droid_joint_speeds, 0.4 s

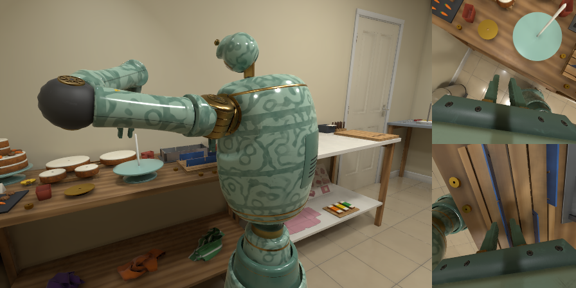R joints 96 47 -90 128 121 -108 55, 387 -171 947, 1 0 -100, 87 -50 1, 26. L joints 125 75 -89 134 129 -112 81, 411 305 1107, 40 0 -92, -24 -97 -10, 22. Torso joints 293. Base. Camera -253 689 1222, 57 -79 -22, -82 -58 -3

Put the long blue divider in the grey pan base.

[-0.04, 0.00, -0.01, 0.00, -0.06, 0.02, -0.01, 0.77, 0.00, 0.00, 0.00, 0.00, 0.00, 0.00, 0.00, 0.80, 0.000, 0.000, 0.000, 0.000]
